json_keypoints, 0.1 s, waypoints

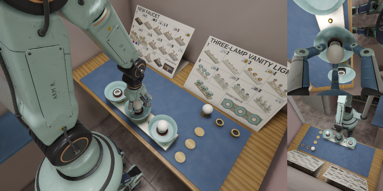R 270 17 134, -1 0 -100, -75 66 1, 55, tips 0 -36 147, 31 18 147, -31 18 147. Base. Camera 41 -279 743, 39 42 -82, 69 -72 -4
{"arm": {"points": [270.7, 16.8, 253.9, 298.0, -7.7, 133.6, 241.3, 42.1, 134.3], "thumb": [0.0, -35.6, 146.7], "index": [31.1, 18.0, 146.8], "middle": [-30.7, 17.8, 146.7]}, "base": [0.0, 0.0, 0.000]}

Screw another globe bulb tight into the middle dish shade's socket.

{"arm": {"points": [270.7, 16.7, 254.0, 292.9, -4.9, 133.7, 246.5, 39.3, 134.3], "thumb": [0.0, -30.6, 146.7], "index": [26.1, 15.0, 146.8], "middle": [-25.7, 14.8, 146.7]}}
